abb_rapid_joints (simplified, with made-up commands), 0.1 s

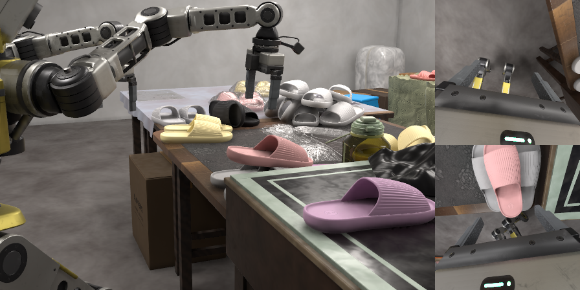R joints 116 1 93 74 66 99 -37, 405 -503 947, 1 10 -99, -63 -77 -8, 110. L joints 101 5 -81 85 100 -100 82, 400 -52 900, 0 0 -100, 0 -100 0, 110. Torso joints 243. Camera -808 -991 1153, 87 44 -24, 45 -89 -1
T_ROB_R: MoveAbsJ [116.1,1.5,92.8,74.3,65.7,99.3,-36.9], v10, fine, tool0;
T_ROB_R: g_MoveTo 110.0;
T_ROB_L: MoveAbsJ [100.6,4.6,-81.5,85.2,99.9,-100.1,82.3], v10, fine, tool0;
T_ROB_L: g_MoveTo 110.0;
Set_torso [243.5];

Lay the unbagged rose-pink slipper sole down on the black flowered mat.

T_ROB_R: MoveAbsJ [116.8,1.6,92.6,73.5,65.1,99.8,-36.4], v200, fine, tool0;
T_ROB_L: MoveAbsJ [101.4,4.4,-81.0,84.6,100.6,-100.8,82.1], v200, fine, tool0;
Set_torso [216.0];
